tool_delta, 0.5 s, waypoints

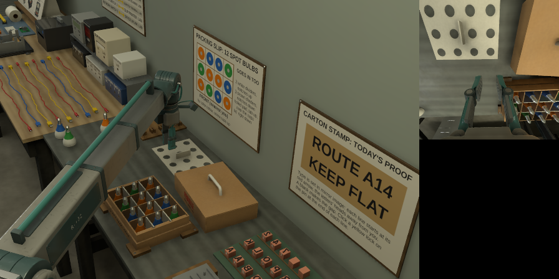R -122 912 1475, 0 100 0, 51 0 -86, 29. Base. Camera 1868, 1 52 85, 100 -2 0

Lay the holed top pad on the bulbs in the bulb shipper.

R591427524501500502500 B500500500
